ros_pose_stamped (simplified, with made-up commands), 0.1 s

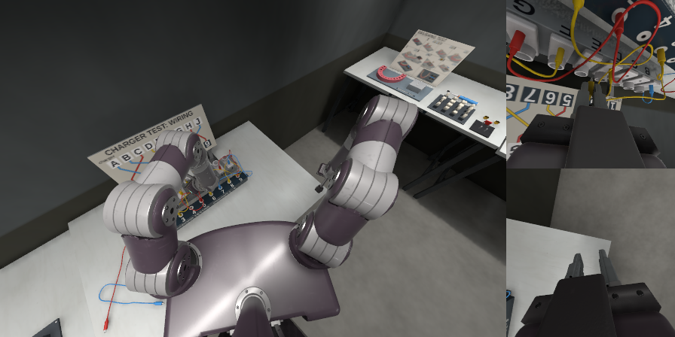R 365 -423 183, 37 -28 -89, -61 -80 0, 32. L 437 240 146, 41 58 -70, -80 61 3, 11. Base. Camera 9 -13 907, 52 -8 -85, -15 -99 0
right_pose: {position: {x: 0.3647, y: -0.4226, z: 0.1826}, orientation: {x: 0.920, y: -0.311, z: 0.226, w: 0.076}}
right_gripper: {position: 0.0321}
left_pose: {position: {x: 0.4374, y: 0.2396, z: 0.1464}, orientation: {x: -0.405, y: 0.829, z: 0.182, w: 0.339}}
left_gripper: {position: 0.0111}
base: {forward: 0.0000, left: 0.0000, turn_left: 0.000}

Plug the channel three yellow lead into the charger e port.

right_pose: {position: {x: 0.3664, y: -0.4222, z: 0.1820}, orientation: {x: 0.920, y: -0.310, z: 0.226, w: 0.076}}
left_pose: {position: {x: 0.4446, y: 0.2367, z: 0.1217}, orientation: {x: -0.424, y: 0.822, z: 0.177, w: 0.337}}
left_gripper: {position: 0.0002}
base: {forward: 0.0001, left: 0.0000, turn_left: 0.000}
